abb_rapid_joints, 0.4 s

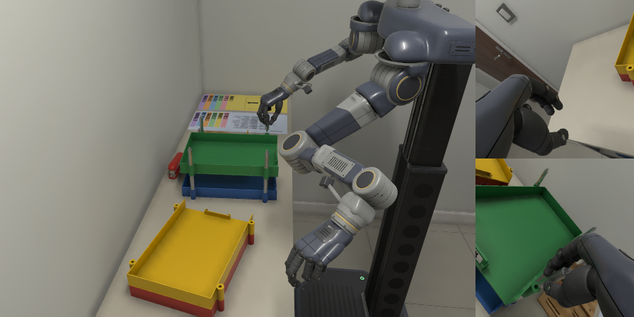R joints 87 67 -117 123 32 -40 31, 407 -199 195, 15 5 -99, 90 41 16, 5, tips 15 35 124, 24 53 125, 6 57 125, -10 42 56, -22 42 51. L joints 19 51 84 101 -6 -90 -74, 304 599 222, 14 10 -99, -81 -57 -17, 28, tips 15 -25 124, 24 -68 125, 6 -69 125, -10 -40 66, -22 -39 60. Torso joints 753. Base. Camera 383 1202 868, 9 -85 -52, -99 -10 0
T_ROB_R: MoveAbsJ [87.3,66.5,-117.4,123.2,32.3,-40.3,31.0], vmax, fine, tool0;
T_ROB_R: g_MoveTo 5.0;
T_ROB_R: Set_thumb [15.2,35.1,124.1];
T_ROB_R: Set_index [24.2,53.4,125.0];
T_ROB_R: Set_middle [5.6,56.9,124.9];
T_ROB_R: Set_ring [-9.8,42.0,56.4];
T_ROB_R: Set_little [-21.7,42.0,51.0];
T_ROB_L: MoveAbsJ [18.9,51.0,83.7,101.4,-6.4,-90.1,-73.8], vmax, fine, tool0;
T_ROB_L: g_MoveTo 28.3;
T_ROB_L: Set_thumb [14.9,-25.2,124.2];
T_ROB_L: Set_index [24.0,-68.4,125.4];
T_ROB_L: Set_middle [5.9,-68.7,125.2];
T_ROB_L: Set_ring [-10.1,-40.2,65.7];
T_ROB_L: Set_little [-21.6,-39.4,59.6];
Set_torso [752.9];
Set_base [0.0,0.0,0.0];

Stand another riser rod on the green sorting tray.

T_ROB_R: MoveAbsJ [87.7,64.2,-119.5,121.6,29.4,-39.7,30.7], vmax, fine, tool0;
T_ROB_R: g_MoveTo 0.0;
T_ROB_R: Set_thumb [14.9,41.2,122.1];
T_ROB_R: Set_index [23.2,50.4,124.0];
T_ROB_R: Set_middle [6.6,54.0,124.0];
T_ROB_R: Set_ring [-9.9,43.0,55.4];
T_ROB_R: Set_little [-21.4,42.0,51.0];
T_ROB_L: Set_thumb [14.7,-25.7,124.2];
T_ROB_L: Set_index [24.0,-67.9,125.4];
T_ROB_L: Set_middle [5.9,-68.8,125.2];
T_ROB_L: Set_little [-21.5,-39.5,59.4];
Set_base [-0.1,0.0,0.0];
